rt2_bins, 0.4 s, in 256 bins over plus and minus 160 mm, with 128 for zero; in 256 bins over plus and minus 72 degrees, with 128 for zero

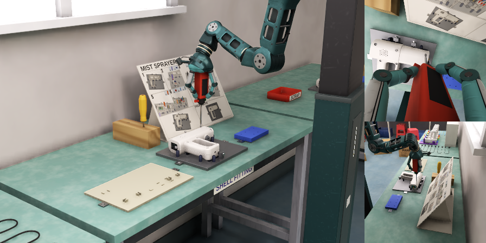R 415 -35 195, 0 -2 -100, -42 -91 1, 38, tips 0 -22 150, 26 15 152, -25 15 152. Base. Camera -481 1586 674, 49 -82 -30, -86 -52 0

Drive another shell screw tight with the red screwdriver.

0 128 128 122 128 128 128 215 128 128 128 128 128 128 128 128 128 128 128 128
